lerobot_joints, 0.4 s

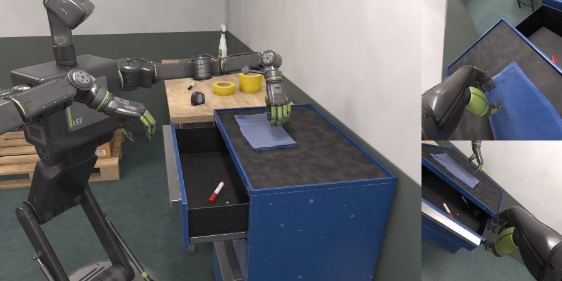R joints 104 41 -82 142 -113 64 -117, 331 -1 1119, 15 18 -97, 65 72 23, 25, tips 15 27 124, 21 67 125, 4 67 125, -12 67 121, -28 70 109. L joints 73 72 -57 67 102 -82 -50, 491 502 1038, -6 6 -100, -72 69 9, 32, tips 15 -23 124, 21 -70 125, 4 -70 125, -12 -71 122, -27 -73 109. Torso joints 445. Camera 1060 -658 1560, -53 73 -43, 81 59 0
{"right_j1.pos": 103.8, "right_j2.pos": 41.4, "right_j3.pos": -81.7, "right_j4.pos": 141.7, "right_j5.pos": -113.2, "right_j6.pos": 63.9, "right_j7.pos": -116.7, "right_grip.pos": 26, "right_thumb_x.pos": 14.9, "right_thumb_y.pos": 26.9, "right_thumb_z.pos": 124.1, "right_index_x.pos": 20.8, "right_index_y.pos": 66.7, "right_index_z.pos": 125.1, "right_middle_x.pos": 4.3, "right_middle_y.pos": 67.1, "right_middle_z.pos": 125.2, "right_ring_x.pos": -12.4, "right_ring_y.pos": 67.4, "right_ring_z.pos": 121.4, "right_little_x.pos": -27.7, "right_little_y.pos": 69.7, "right_little_z.pos": 109.2, "left_j1.pos": 73.0, "left_j2.pos": 71.5, "left_j3.pos": -56.9, "left_j4.pos": 67.3, "left_j5.pos": 102.4, "left_j6.pos": -82.3, "left_j7.pos": -49.5, "left_grip.pos": 34, "left_thumb_x.pos": 15.0, "left_thumb_y.pos": -22.7, "left_thumb_z.pos": 124.1, "left_index_x.pos": 20.6, "left_index_y.pos": -70.4, "left_index_z.pos": 125.0, "left_middle_x.pos": 4.1, "left_middle_y.pos": -70.0, "left_middle_z.pos": 125.1, "left_ring_x.pos": -12.5, "left_ring_y.pos": -70.9, "left_ring_z.pos": 121.5, "left_little_x.pos": -27.5, "left_little_y.pos": -73.1, "left_little_z.pos": 109.1, "t1.pos": 444.8}

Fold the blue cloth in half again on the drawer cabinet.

{"right_j1.pos": 103.7, "right_j2.pos": 41.5, "right_j3.pos": -81.7, "right_j4.pos": 141.6, "right_j5.pos": -113.2, "right_j6.pos": 63.8, "right_j7.pos": -116.9, "right_grip.pos": 26, "right_thumb_x.pos": 14.7, "right_thumb_y.pos": 26.4, "right_thumb_z.pos": 124.0, "right_index_x.pos": 20.5, "right_index_y.pos": 66.9, "right_index_z.pos": 125.1, "right_middle_x.pos": 4.2, "right_middle_y.pos": 67.5, "right_middle_z.pos": 125.2, "right_ring_x.pos": -12.5, "right_ring_y.pos": 67.2, "right_ring_z.pos": 122.1, "right_little_x.pos": -27.6, "right_little_y.pos": 69.7, "right_little_z.pos": 109.1, "left_j1.pos": 62.5, "left_j2.pos": 85.8, "left_j3.pos": -54.7, "left_j4.pos": 67.5, "left_j5.pos": 117.9, "left_j6.pos": -79.3, "left_j7.pos": -63.9, "left_grip.pos": 34, "left_thumb_x.pos": 15.0, "left_thumb_y.pos": -22.8, "left_thumb_z.pos": 124.1, "left_index_x.pos": 20.6, "left_index_y.pos": -71.0, "left_index_z.pos": 124.9, "left_middle_x.pos": 4.1, "left_middle_y.pos": -69.9, "left_middle_z.pos": 125.1, "left_ring_x.pos": -12.5, "left_ring_y.pos": -70.9, "left_ring_z.pos": 121.5, "left_little_x.pos": -27.4, "left_little_y.pos": -73.2, "left_little_z.pos": 109.1, "t1.pos": 444.8}
